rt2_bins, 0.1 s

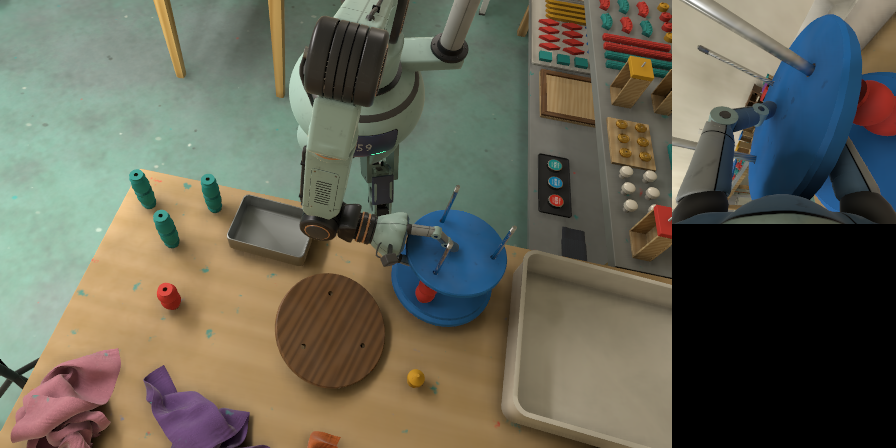R 415 94 139, 35 93 -8, -4 -8 -100, 3, tips 0 -17 144, 6 4 146, -3 4 146. Base. Camera 828 -226 962, -51 12 -85, 13 99 6

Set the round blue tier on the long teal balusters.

0 128 128 138 128 128 128 154 128 128 128 128 128 128 128 128 128 128 128 128
